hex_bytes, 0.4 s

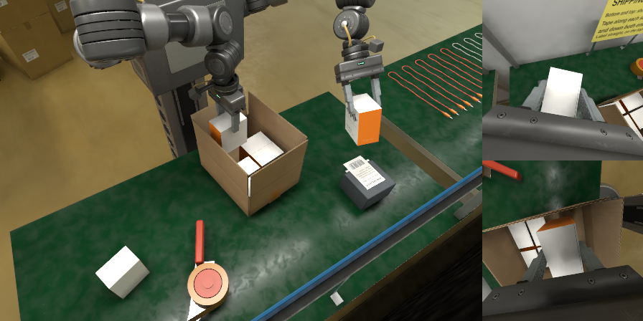R -47 621 620, 0 100 0, -61 0 79, 59. L 321 551 605, 20 68 -70, -98 15 -13, 59. Base. Camera 875, -1 79 61, 100 2 0

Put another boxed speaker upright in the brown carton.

8557F1A708008008007D78008008008008008007C1800800800
